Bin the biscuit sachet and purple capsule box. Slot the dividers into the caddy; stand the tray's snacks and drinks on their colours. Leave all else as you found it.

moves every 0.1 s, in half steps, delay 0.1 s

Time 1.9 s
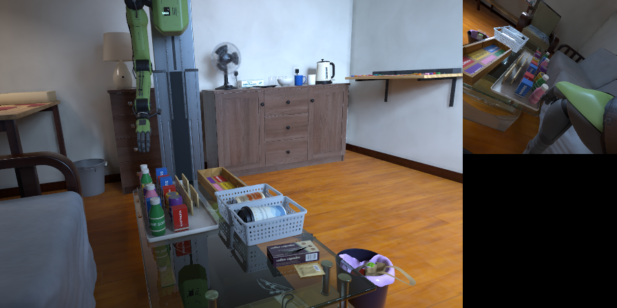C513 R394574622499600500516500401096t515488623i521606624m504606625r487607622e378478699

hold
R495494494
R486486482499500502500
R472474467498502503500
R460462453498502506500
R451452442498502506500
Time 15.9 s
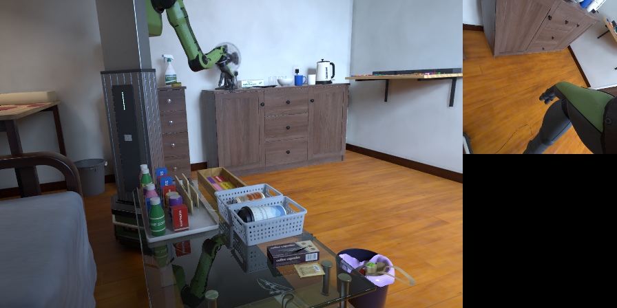C513 R490512765488591461563538568096t515488623i524605624m506606625r490540570e454473701

R504500498501500498500t500507501i500490501m500492500
R513500492505500494500t500512501i500485501m500488500
R527500483509500487500t500512501m500488500
R543500475514498481500t500505500i500496500m500495500
R555500466516498475500t500502500m501500500
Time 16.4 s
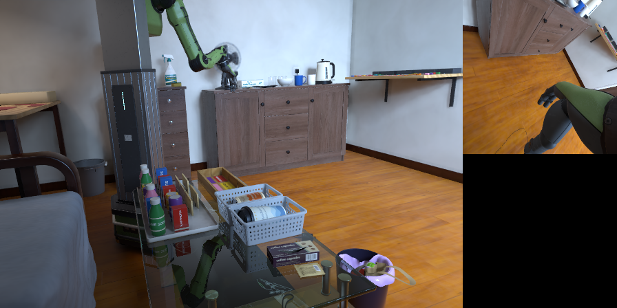C513 R494512763495594465565530570078t515500624i524591625m506594625r490540566e455474697

R562498459518498471500t500506501i500497500m500497500r500500499
R565496456520496470500t500503500i500499500m500497500r499500500
R566494454521492471500t500506500i500498500
R569492449521490471500t500499500i500501500
R574490445520488473500t500498500i500501500
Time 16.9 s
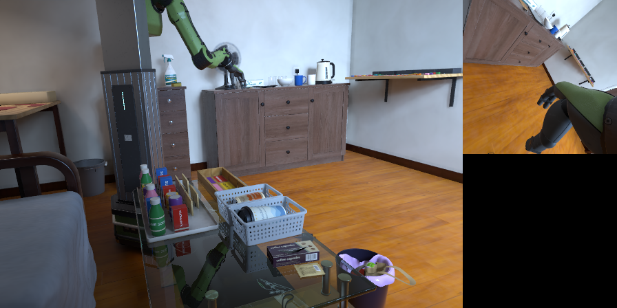C513 R515511750524596485564495576070t515505625i524589626m506591625r489540566e466469668

R577488442518484476500r501500500
R582488439518480479500
R583486437516478485500
R583484437513474492500
R582484439508472499500
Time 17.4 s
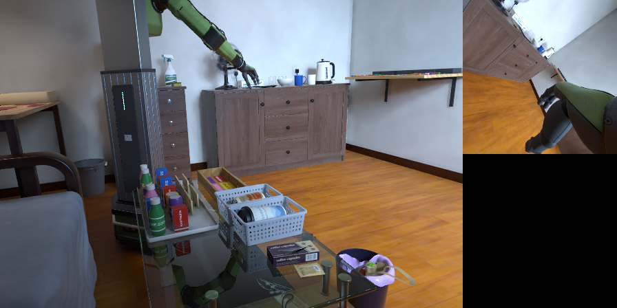C513 R535508736540591504549475584073t515503625i524590626m506591625r490541566e480450648

R579484439503472502500
R575482438500474507500
R568480433499474512500
R560476428497476515500
R552474422494478515500
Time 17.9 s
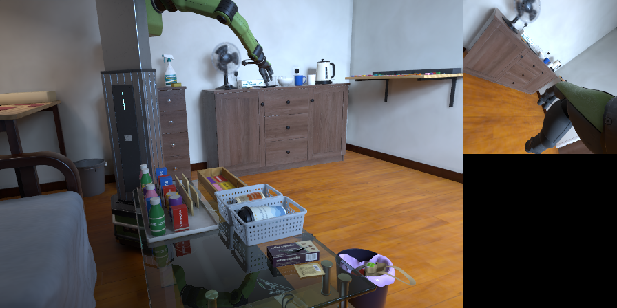C513 R557502716530594516526476594073t515503625i524590626m506591625r490541566e498417644

R544470416493478517500
R536468410491480519500
R526466407490484517500
R517464406490486517500
R510462405491486516500
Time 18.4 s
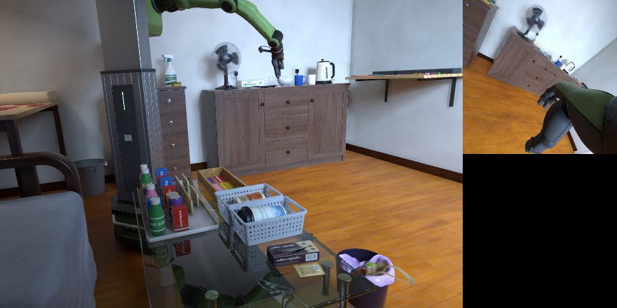C513 R565495693514598512513486598073t515503625i524590626m506591625r490541566e502408647

R502462405489488515500
R497462409489490515500
R492464415491492513500
R489468427492492511500
R491476449494494508500
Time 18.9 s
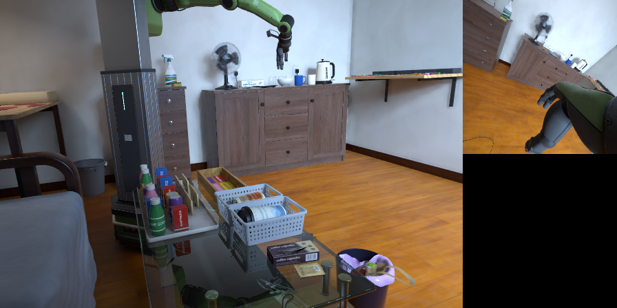C513 R564484666500600504504496600073t515503625i524590626m506591625r490541566e503405648

R494486471496498505500
R497494488
hold
hold
hold
B502500499
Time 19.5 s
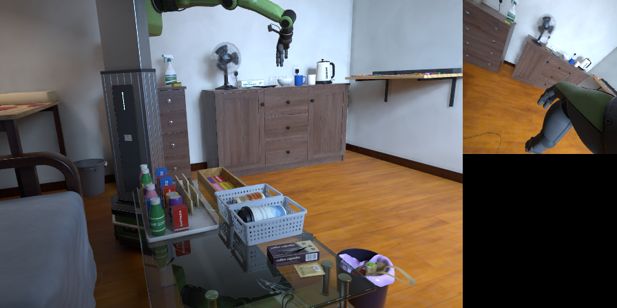C513 R563482662497600503503497600073t515503625i524590626m506591625r490541566e503405648

B505500497
B509500494
B514500491
B518500488
B521500485
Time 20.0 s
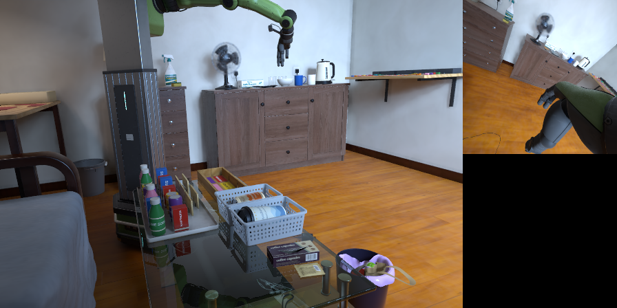C513 R564482663497600503505497600073t515503625i524590626m506591625r490541566e504405649

B525500483
B529499480
R500500500 B533499478
B536499477
B540499475
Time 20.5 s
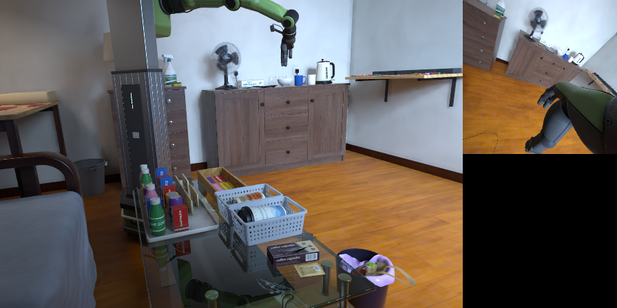C513 R569482664498600503514497599073t515503625i524590626m506591625r490541566e509405656

B543499471
B547499469
B550498467
B553498465
B555498465
